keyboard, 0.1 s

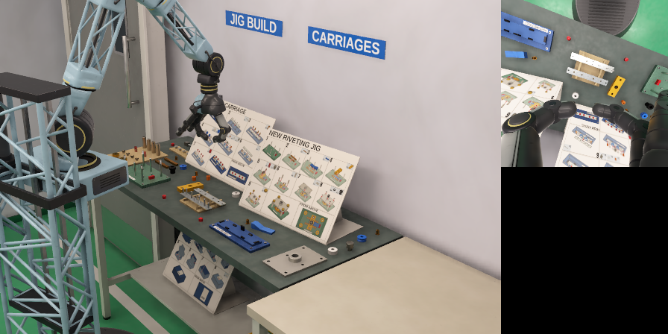R -143 770 2228, 1 100 0, -80 0 60, 24, tips 0 -25 158, 30 124 157, 0 23 160, -30 124 157. Base. Camera 1011, 0 36 93, 100 0 0

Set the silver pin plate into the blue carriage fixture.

> s1 B 0 0 -2.8
